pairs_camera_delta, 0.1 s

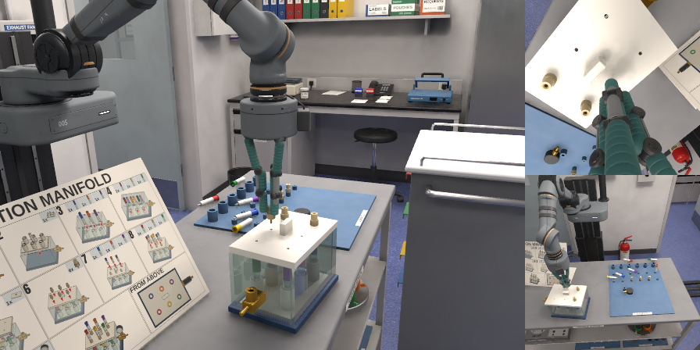R 16 58 853, 3 95 31, -54 28 -80, 11. Base. Camera 509, -3 -95 -31

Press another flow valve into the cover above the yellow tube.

position x=+0 y=+3 z=+1 rotation rx=+0.0 ry=-0.1 rz=+0.0 grip=-11 | base forward=+0 left=+0 turn_left=+0.0
